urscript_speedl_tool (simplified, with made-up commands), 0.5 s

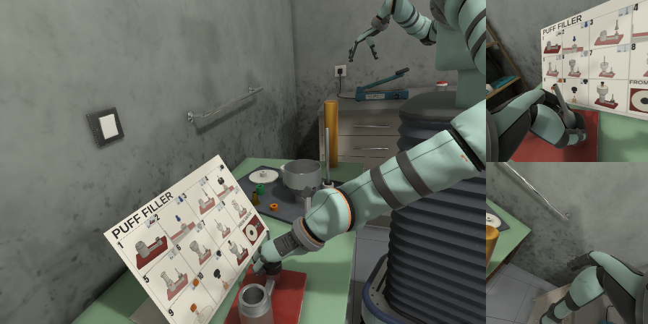R 478 91 1164, 0 100 0, -74 0 68, 81, tips 13 -10 103, 18 89 104, 3 90 105. L 2 417 444, -17 88 44, 94 1 35, 33, tips 19 -14 105, 18 -60 104, 2 -60 104. Base. Camera 489, -5 38 92, 99 13 0

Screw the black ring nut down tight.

right: speedl(in_tool([0.000, 0.000, 0.000, 0.00, 0.00, 0.00]), a=5)
right: rq_move(0)
right: set_thumb([0.000, 0.000, 0.000])
right: set_index([0.000, 0.000, 0.000])
right: set_middle([0.000, 0.000, 0.000])
left: speedl(in_tool([0.000, 0.001, 0.001, -0.05, -0.01, 0.08]), a=5)
left: rq_move(197)
left: set_thumb([-0.006, -0.001, -0.002])
left: set_index([0.000, 0.000, 0.000])
left: set_middle([0.000, 0.000, 0.000])
set_base([0.000, 0.000, 0.000])
